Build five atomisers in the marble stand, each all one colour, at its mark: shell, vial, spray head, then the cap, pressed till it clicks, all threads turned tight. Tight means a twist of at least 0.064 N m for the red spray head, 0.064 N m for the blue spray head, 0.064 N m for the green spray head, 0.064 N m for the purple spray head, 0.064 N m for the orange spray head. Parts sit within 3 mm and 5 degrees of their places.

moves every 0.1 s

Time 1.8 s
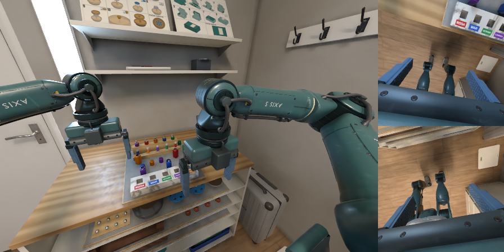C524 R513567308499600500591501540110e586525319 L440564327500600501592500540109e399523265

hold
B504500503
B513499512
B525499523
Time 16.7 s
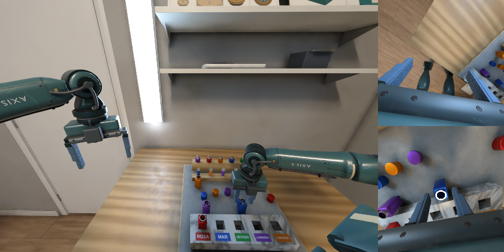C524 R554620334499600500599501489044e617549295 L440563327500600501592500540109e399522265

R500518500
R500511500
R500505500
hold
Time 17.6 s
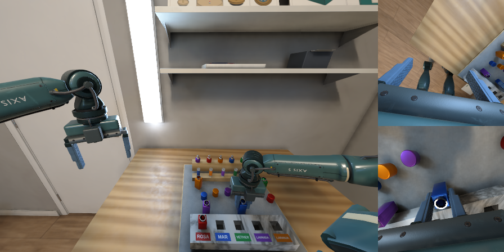C524 R554625334500600500599500488028e616550296 L440563327500600501592500540109e399522265

hold
hold
R500498500
R499488499
R497477498500499500500
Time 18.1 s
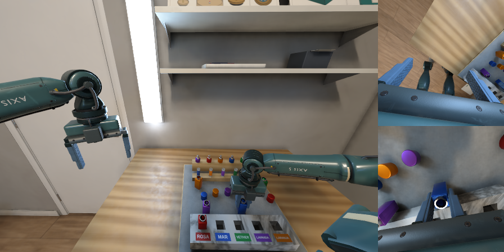C524 R554623334499600500599501488027e616550296 L440563327500600501592500540109e399522265

R488470492500498499500
R478469486500497499500
R468479479500496500500e488491517 Le500500500
R462491474500496500500
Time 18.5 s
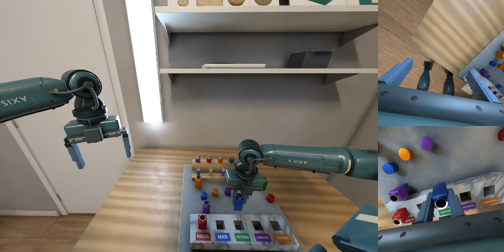C524 R545611328500600501600500493027e614547300 L440563327500600501592500540109e399522265

R463498474500497500500
R466502476499497501500
R475506483
R485509489500499500500
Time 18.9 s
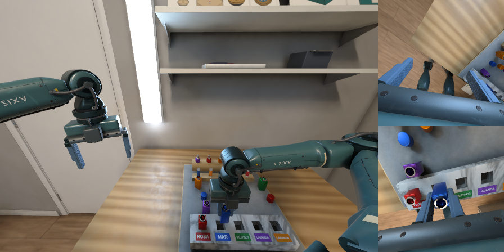C524 R530612318500600500600500497027e604546311 L440563327500600501592500540109e399522265

R493506495500499500500
R498502499
hold
hold
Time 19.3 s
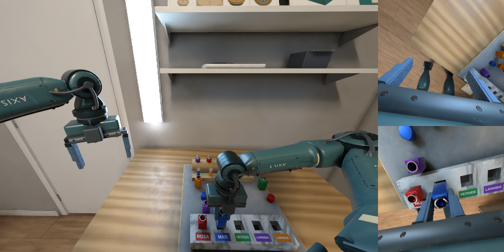C524 R528614317500600500600500498027e602546312 L440563327500600501592500540109e399522265

R500502500
R500505500501500501500
R500507500
R500509500500500500500
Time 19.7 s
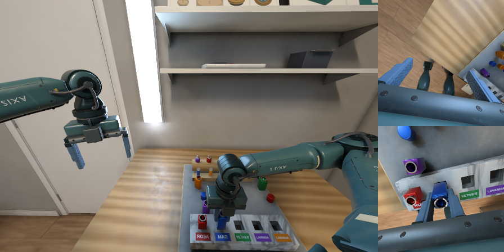C524 R528616317499600501600501498027e602547312 L440563327500600501592500540109e399522265

R500511500
R500512500
R500510500
R500508500
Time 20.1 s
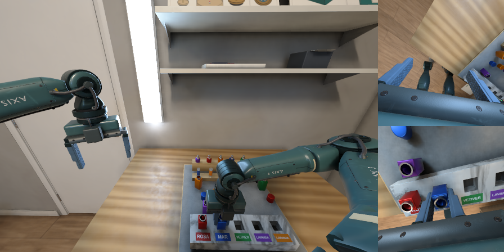C524 R528621317500600501600500498027e601549313 L440563327500600501592500540109e399522265

R500505500
R500503500
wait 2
R500500500
hold
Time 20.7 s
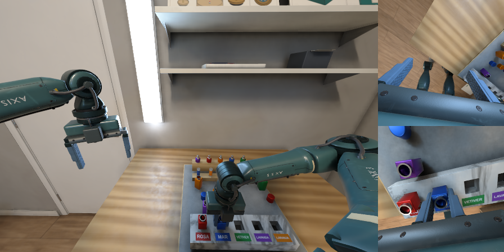C524 R528622317500600501600500498027e601549313 L440563327500600501592500540109e399522265

R500500500500500500517
hold
hold
hold
